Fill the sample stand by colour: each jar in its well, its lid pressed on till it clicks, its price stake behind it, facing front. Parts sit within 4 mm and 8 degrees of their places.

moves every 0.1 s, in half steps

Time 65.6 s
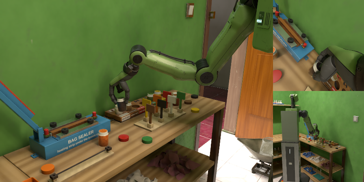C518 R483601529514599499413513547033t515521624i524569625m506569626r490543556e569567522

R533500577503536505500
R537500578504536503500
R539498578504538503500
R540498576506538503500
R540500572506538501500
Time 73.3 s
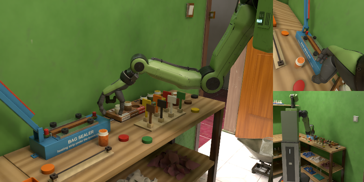C518 R473604498500600497401501511050t515514624i524579625m507580626r490540566e570570505

R460528412504464501500
R470528430504472501500
R478522450504480503500
R490512474502490502500
hold
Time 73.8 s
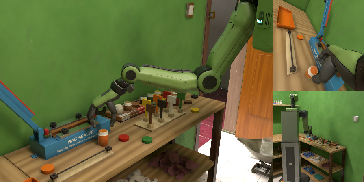C518 R467609485500600500400500492050t515514624i524579625m507580626r490540566e564567495

R500500498
hold
R500504500
R500518500
R500534500
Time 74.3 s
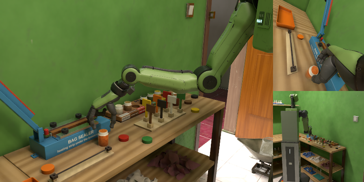C518 R467612485500600500400500492050t515514624i524579625m507580626r490540566e564567495

R500542500
R500540500t500504500i500496500m500495500
R500532500t500505500i500495500m500494500
R500522500t500505500i500495500m500494500
Rt500504500i500496500m500494500
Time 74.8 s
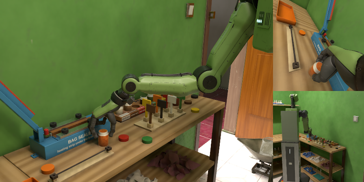C518 R467620485500600500400500492041t515518624i524574625m506574626r490540566e564567495

Rt500504500i500496500m500494500
Rt500504500i500496500m500494500
Rt500499500i500496500m500500499
Ri500496500
Rt500505499i500499500m500496499
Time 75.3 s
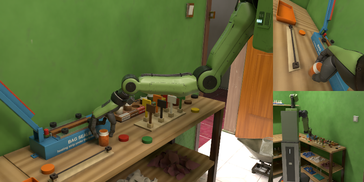C518 R467620485500600500400500492036t515518625i524569625m507571625r490540566e564567495

R502498502t501513498i499498499m500493499r500500498
R507486505500502500500t501511498r500500497
R514468515498506500500t501511498i499497499r500500497
R525452533496514499500t500512498i499495499m499492498r500500497
R534442552496522499500t500513497i499494499m499491497r500500497
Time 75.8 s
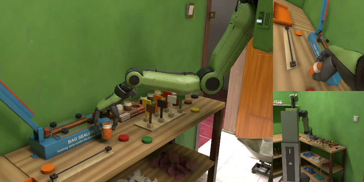C518 R470614488500600499400500497034t516521624i524570625m506570626r490540562e567569497

R532442571496528499500t500515497i499493499r500500497
R524444581496532497500t501517496m500490496r500500497
R511454587498534498500t501518496i500493498r500501497
R496464591500534500500r500501497
R482472592500534500500
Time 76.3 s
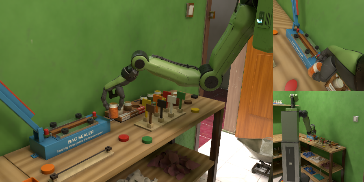C518 R474601512499600496404500529033t515521624i524569625m506569625r490541557e570570511

R472480589500530502500
R474486571500524502500t500518496r500501499
R482492548500516502500
R490494525500508502500
hold
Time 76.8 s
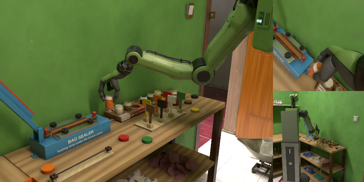C518 R469598525497600496410499544033t515521624i524569625m506569625r490542556e565565519

hold
hold
hold
B500500493
B500500479
R502500502 B500500463
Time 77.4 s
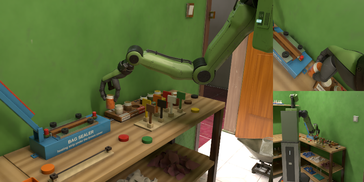C518 R470598527497600496411499545033t515521624i524569625m506569625r490542556e567565521

B500500450
B500500439
R502498500 B500500431
R502498500500502500500 B500500426
B500500425
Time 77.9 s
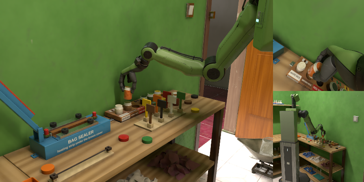C518 R491598562496600497424499565033t515521624i524569625m506569625r490542556e583565532

B500500427
B500500432
B500500440
B500500451
B500500464
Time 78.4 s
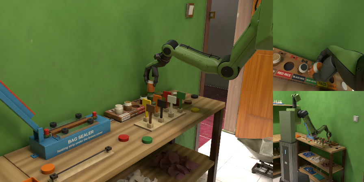C518 R520598590496600498442499581033t515521624i524569625m506569625r490542556e602565540

R498500498 B500500479
R496500497500498500500
hold
R498498500
hold
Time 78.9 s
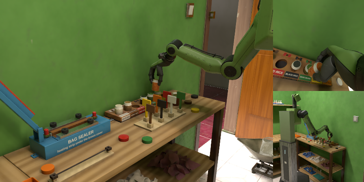C518 R524598593496600498444499583033t515521624i524569625m506569625r490542556e604565540

hold
R510498514500504498500
R517498529503506496500
R528500550505510495500
R537502565505514495500
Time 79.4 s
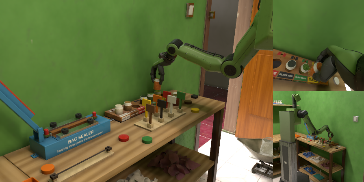C518 R526598597497600499447499585033t515521624i524569625m506569625r490542556e606564544

R544510575505516495500
R544520575505516497500
R535538565502516498500
R524552551498514500500t502518496m500489496r500501500
R513550533496510501500
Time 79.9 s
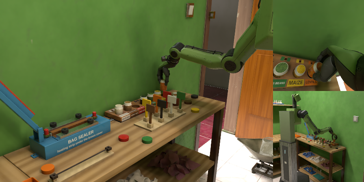C518 R536604615501600502459499591033t515521624i524569625m506569625r490542556e607560551

R507538519498506502500
R505520507
hold
R500498500
hold
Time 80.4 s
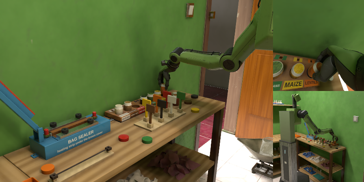C518 R538611619500600500463500593033t516521624i524569625m507569625r490543556e606559552

hold
R500498500502496498500
R500498502503494496500
R500498500502494498500
hold
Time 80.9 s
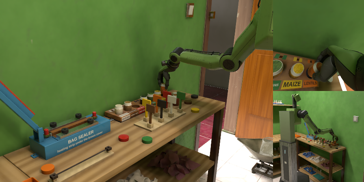C518 R538611619501600502459499591033t516521624i524569625m507569625r490543556e606559552

R500500500500500500500
hold
hold
hold
R500504498500498500500
R500506498500496498500
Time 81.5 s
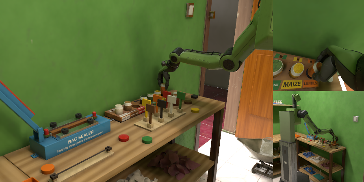C518 R538612619502600502459499591033t516521624i524569625m507569625r490543556e606559552

R500510498
R498510498500498500500
R498510498
R500510500500498500500
R500510500t500518496i499494499
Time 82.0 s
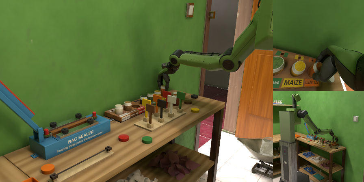C518 R538615619502600502457499590033t516521624i524569625m507569625r490543556e606559551

R500510500500498500500
R500510500
R500510500500498500500
R500510500
R500510500500498500500t500513498i499495499m499491497
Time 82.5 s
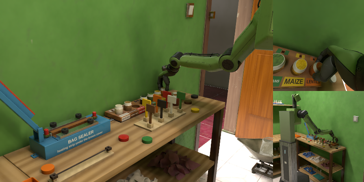C518 R538617619502600502456499590033t515521624i524569625m507569625r490543556e605559551

R500508500t500505499i500498500m500497499
Rt500499500i500501500m500501500
R500500500t500498500i500502500m500502500
Rt500497500i500504500m500503500
Rt500496500i500504500m500504500
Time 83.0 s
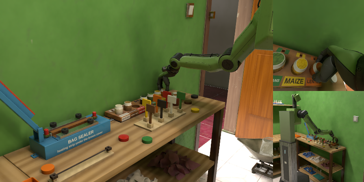C518 R538619619502600502456499590038t515518624i524571625m506571625r490543556e605559551

Rt500495500i500507500m500508500r500498504
Rt500497500i500506500r500499505
Rr500499505
R500498500r500499505
R500484500500502500500r500499505
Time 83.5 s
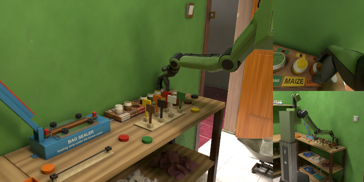C518 R538618619502600502456499590050t515514624i524579625m506579626r490541563e605559551

R500466498500504500500r500499504
R505456493502504502500
R511456484502504502500
R528468458502504502500
R542480434500504502500
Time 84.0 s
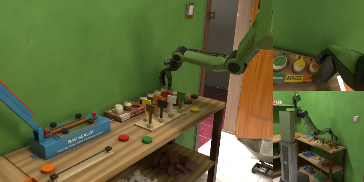C518 R542608613501600503459497591050t515514624i524579625m506579626r490540566e612562550

R552496420496504501500
R550504419
R542510434496502499500
R528510454496502499500
R512508476
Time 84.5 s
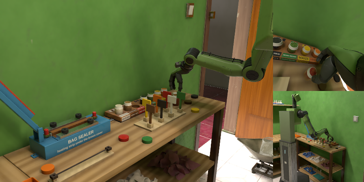C518 R552609598500600501461499592050t515514624i524579625m506579626r490540566e629568542

hold
hold
R498500500500500500500
R498502500
R498518500500496500500
R498534500500494500500
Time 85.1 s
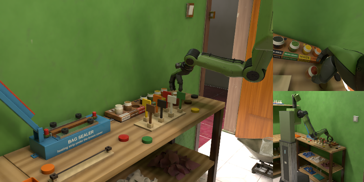C518 R552610597500600500461500592050t515514624i524579625m506579626r490540566e629568541

R500542500500492500500
R500540500500492500500t500505500i499496500m500495500
R500532500i499495500
R500522500500498500500t500505500i500495500m500495500
R500512500500498500500t500504500i500495500m500495500
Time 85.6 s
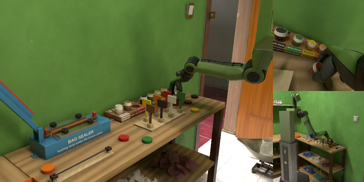C518 R552620597500600500456500590041t515518624i523574625m506574626r490540566e629569540

Rt500504500i500495500m500495500
Rt500504500i500495500m500494500
Rt500499500i500495500m500500499
Rt500506499i500498500m500497499r500500499
Rt501514497i499496499m500495498r500500497
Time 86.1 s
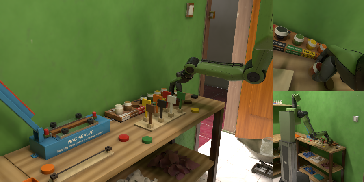C518 R552620597500600500455500589036t515519625i524569626m506571625r490540566e629569539

R498498500t501520495i499494498m500492497
R489484496500498500500t501518496i499493498r500500497
R473470489500494500500t501518496i499491498m499490497r500500497
R445460476498486498500
R421454466498480498500r500500497
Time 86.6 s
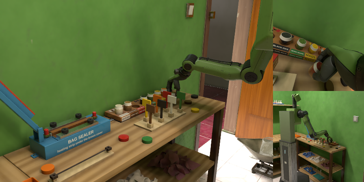C518 R547615594501600500451501587033t515522624i524570625m506570625r490541561e624569539

R406454457496476499500
R405456453496474499500r500501497
R410460448496474501500
R415462441496474501500
R416474435495472503500r500501498
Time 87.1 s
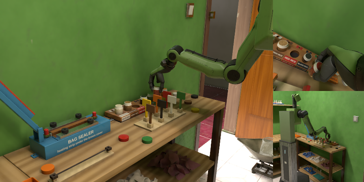C518 R523604582502600496432504573033t515522624i524569625m506570625r490541557e604568533

R412490434497472504500
R411516454499472504500
R413536477506472503500
R430542494508478503500
R453534502506486501500
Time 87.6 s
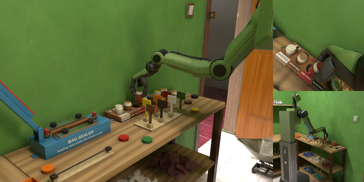C518 R501609572500600498416501554033t515522624i524569625m506570625r490542556e587563528

R477518502504492501500
R494506501
hold
hold
hold
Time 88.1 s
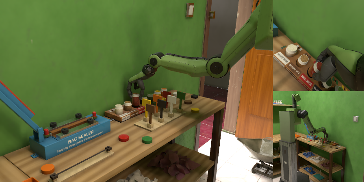C518 R498611573500600500414500551033t515522624i524569625m506570625r490542556e585561529

hold
R500502500
R500506502
R500508502
R500510502
R500510502
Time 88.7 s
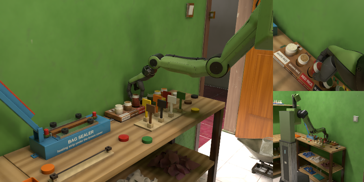C518 R498613573500600500414500552033t515522624i524569625m506570625r490542556e585561529

R500510500
R500510500
R500512500
R500512500t500517496m501491497r500501500
R500510500
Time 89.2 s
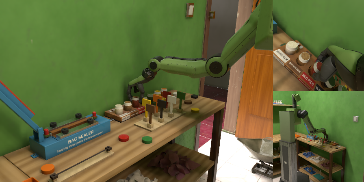C518 R498616573500600500414500552033t515522624i524569625m506570625r490543556e584561529

R500510500
R500510500
R500508500t500509499i499496499m500495499
R498504500t501500500i499500500m499500500
R500502500t500499500i500502500m500501500
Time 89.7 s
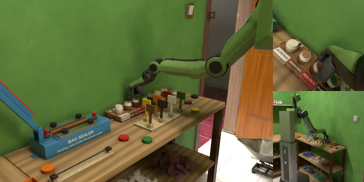C518 R498619573500600500414500552034t515521624i524569625m507570625r490543556e584561529

Rt500498500i500503500m500503500
Rt500497500i500504500m500504500
R500500498t500493500i500508500m500508500r500499502
Rt500496500m500506500r500499505
Rr500499505
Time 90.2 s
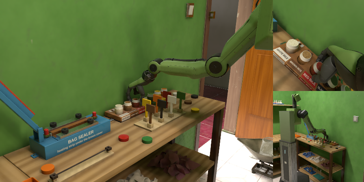C518 R498619573500600500414500552049t515514624i523578625m507578626r490542558e584561529

R500498500r500499505
R500484500r500499505
R502466500r500499504
R505456505500504502500r500499503
R514456513500508502500
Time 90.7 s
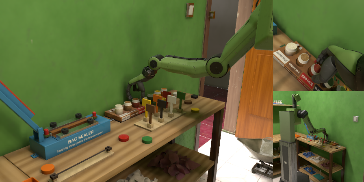C518 R498614573500600500414500552050t515514624i524579625m507579625r490541565e585561529

R533460530498518502500
R552464550497526504500
R564474566498530502500
R566486574500532500500
R568496579500532498500
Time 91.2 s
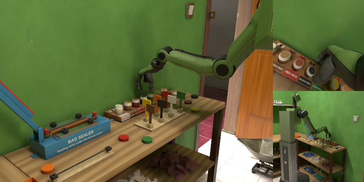C518 R511605587497600499429499570050t515514624i524579625m507579625r490540566e595564536

R570502579500530498500
R570504577500530498500
R572508577500530498500
R572510577502530498500
R570514579502528498500
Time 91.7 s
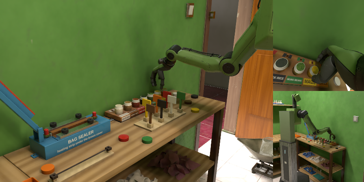C518 R530607607499600500451499587050t515514624i524579625m507579625r490540566e605562546

R568518579502528498500
R570520577502528498500
R570524575500528498500
R569530573500528500500
R567532570500526500500
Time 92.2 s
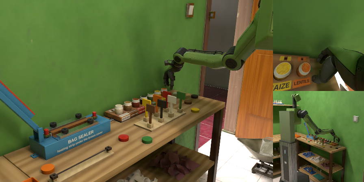C518 R546612625500600501473499596050t515514624i524579625m507579625r490540566e610557555

R564532564500524500500
R552526552500518500500
R537518535500512500500
R519506518500506500500
R507500505
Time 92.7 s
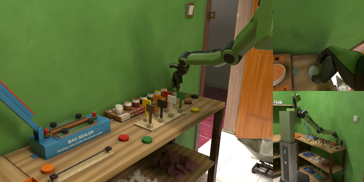C518 R559619639500600500490500599050t515514624i524579625m507579625r490540566e610553560

hold
hold
R500514498500498500500
R500528498500494500500
R500532498500492500500
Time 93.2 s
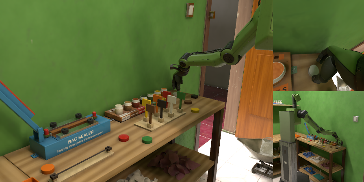C518 R559622639500600500488500599050t515514624i524579625m507579625r490540566e609553560

R500528500500492500500t500504500i500496500m500495500
R500522500t500505500i500495500
R500516498500496500500t500505500i500495500m500495500
R500508498t500504500i500495500m500495500
Rt500504500i500495500m500495500
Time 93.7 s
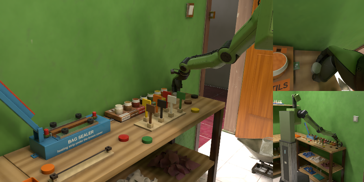C518 R559628639500600500483500599039t515519625i524574625m507573626r490540566e606552560

R500500500t500499500i500495500m500499500
Rt500504499i500499499m500499499
Rt500509498i500498499m499497498r500500498
Rt501514497i499497499m499495498r500500497
R498496500t501512498i499495499r500500497
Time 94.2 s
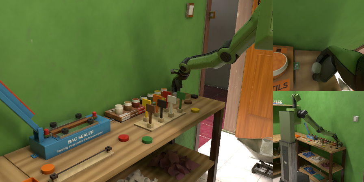C518 R559628639500600500483500599037t515521624i524572625m506572625r490540564e606552560

R490480498502498500500i499494499m500494498r500500497
R479460492504496499500r500500497
R463438479506488499500m500494499r500500497
R445426464508480499500
R434428448508474499500r500501497
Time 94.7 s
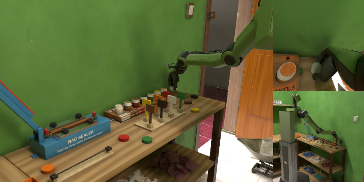C518 R552616635500600505475495597036t515521624i523572625m506571625r490540560e610555558

R430442435505472497500
R426460424500470498500
R423476418498470498500r500501498
R424490414496472499500
R426496410494472499500
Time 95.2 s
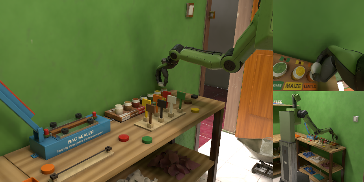C518 R533606615500600506451495587036t515521624i523572625m506571625r490542556e606560550

R429502408494472499500
R431504409494472499500
R429504406494470499500
R429504408496470499500
R426502410496470501500
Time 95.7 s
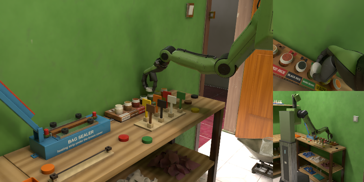C518 R514606591501600501429499571036t515521624i523572625m506571625r490542556e596563538

R424500412498470502500
R422496413498470502500
R421494415497470504500
R424494414499472504500
R424498412499472504500
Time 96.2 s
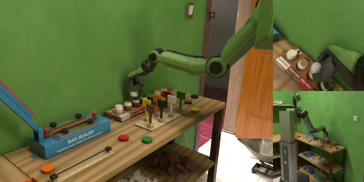C518 R494606569499600500413499549036t515521624i523572625m506571625r490542556e583561527

R426506414500472502500
R431516419500472498500
R446520436501476496500
R463520453502482498500
R482512475502490500500t500511498r500501500
